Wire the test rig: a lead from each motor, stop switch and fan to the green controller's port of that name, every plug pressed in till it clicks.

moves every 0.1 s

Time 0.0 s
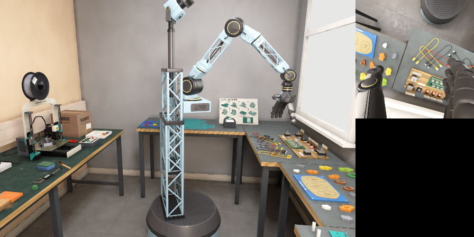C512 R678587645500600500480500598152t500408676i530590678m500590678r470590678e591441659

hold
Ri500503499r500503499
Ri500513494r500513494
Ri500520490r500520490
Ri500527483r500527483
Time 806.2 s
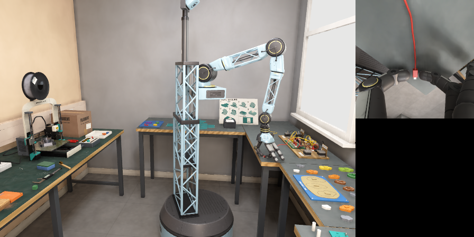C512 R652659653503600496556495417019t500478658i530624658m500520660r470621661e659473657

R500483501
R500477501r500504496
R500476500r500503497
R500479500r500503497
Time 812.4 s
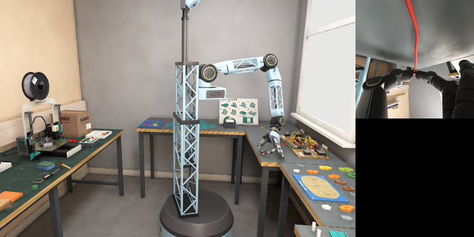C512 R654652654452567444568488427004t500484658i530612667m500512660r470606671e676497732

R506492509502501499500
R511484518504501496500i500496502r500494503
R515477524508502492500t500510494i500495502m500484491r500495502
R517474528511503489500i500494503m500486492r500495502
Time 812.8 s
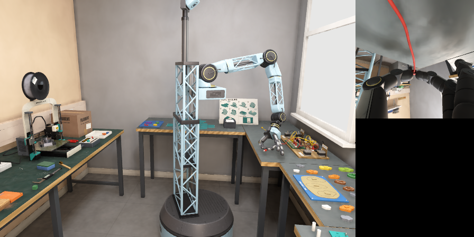C512 R659646661455573449566488426004t500484658i530604672m500511661r470598675e674486732

R519473529513504487500i500494503m500484491
R519474530514505486500t500512493i500494503m500482489
R519474530515506486500t500512492m500481488
R519476530516506486500t500513492i500499500m500480488r500502499
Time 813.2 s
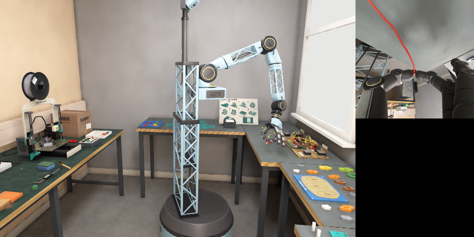C512 R667636675469589467559491419004t500484658i530596676m500511661r470595676e667462721

R519478530516507485500t500514491i500502499m500480487r500503499
R518479532516507485500i500504498m500479486r500505498
R518480533516507485500t500515491i500504498m500478486r500504498
R519481533516508485500t500515490i500503498m500478485
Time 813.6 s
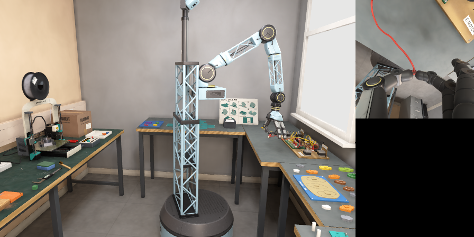C512 R675627689488599491550498413004t500484659i530599674m500511661r470600674e658446704

R520483533516508485500m500477485
R520484534515508485500
R519485535514508486500t500516489m500476483
R519485535514508487500i500499501m500475483r500499501
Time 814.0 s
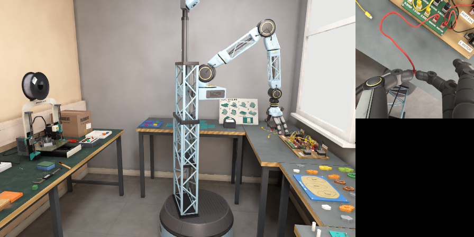C512 R684620705509599511540507408004t500485659i530601673m500512661r470601673e650439686

R520486534513508488500
R522486534511508488500t500517488i500498501m500474482r500498501
R524488534510509489500
R526489534509509490500t500518487i500498501m500473480r500497501e503507490
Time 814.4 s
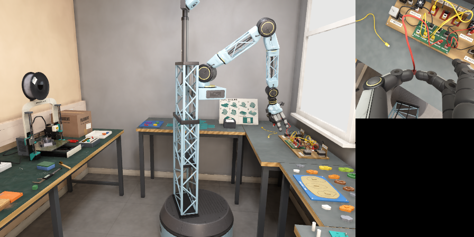C512 R694614720527593524530515406004t500485659i530599674m500512661r470599674e647439676

R530491531507508490500e507507501
R532492530505508490500t500518488i500497502m500473482r500497501e509507510
R534494528504509491500t500519487m500472480e511507518
R535495526503509492500t500519486i500497501m500471479e512506526
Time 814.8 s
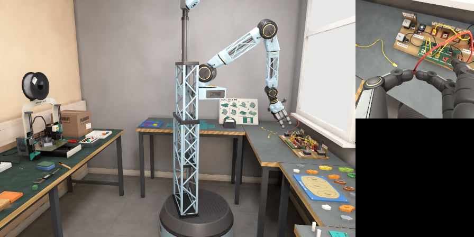C512 R708610733542587526521519404003t500485659i530597676m500512661r470596676e651442681

R537496524501508493500e513505534
R538497523499509494500r500499501e512504541
R539498521497509494500t500520487m500470478
R540500519496509494500
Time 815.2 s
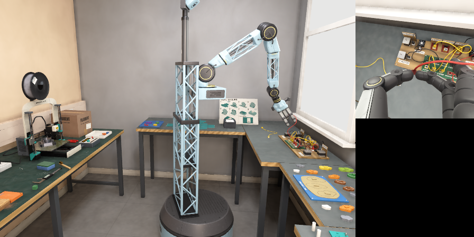C512 R724609742552583520510518402003t500485659i530595676m500512661r470595676e656444697

R541502517495509495500e510510548
R540505515494509496500e510513549
R540509510493509496500e509516555
R540513506492509495500e508521560
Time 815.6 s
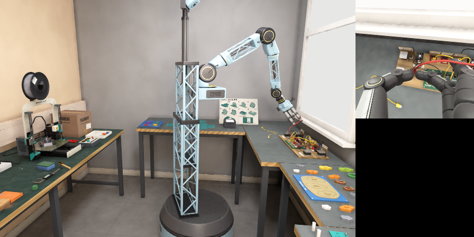C512 R742611748559580507498510400003t500485659i530595676m500512661r470594677e660449718

R538520501492509496500e508528560
R536525497492509496500
R529531495491508496500
R521538496491508497500
